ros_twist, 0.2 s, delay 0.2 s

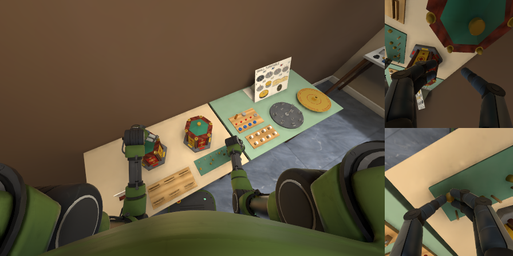R 417 -317 846, 0 7 -100, -6 100 7, 6, tips 0 -12 144, 12 11 146, -12 10 146. L 479 220 1099, 32 -27 -91, 64 77 0, 46, tips 0 32 146, 12 -31 146, -12 -31 147. Base. Head -3 60. Camera 99 -4 1823, 50 -3 -87, -5 -100 0

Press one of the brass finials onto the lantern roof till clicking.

right_twist: {linear: {x: 0.099, y: 0.076, z: 0.178}, angular: {x: -0.01, y: 0.00, z: 0.05}}
right_gripper: {position: 0.000}
right_thumb: {thumb_x: 0.000, thumb_y: 0.000, thumb_z: 0.000}
right_index: {index_x: 0.000, index_y: 0.000, index_z: 0.000}
right_middle: {middle_x: 0.000, middle_y: 0.000, middle_z: 0.000}
left_twist: {linear: {x: 0.000, y: 0.000, z: 0.000}, angular: {x: 0.00, y: 0.00, z: 0.00}}
left_gripper: {position: 0.046}
left_thumb: {thumb_x: 0.000, thumb_y: 0.000, thumb_z: 0.000}
left_index: {index_x: 0.000, index_y: 0.000, index_z: 0.000}
left_middle: {middle_x: 0.000, middle_y: 0.000, middle_z: 0.000}
cmd_vel: {linear: {x: 0.000, y: 0.000}, angular: {z: 0.00}}
head: {pan: 0.00, tilt: 0.00}
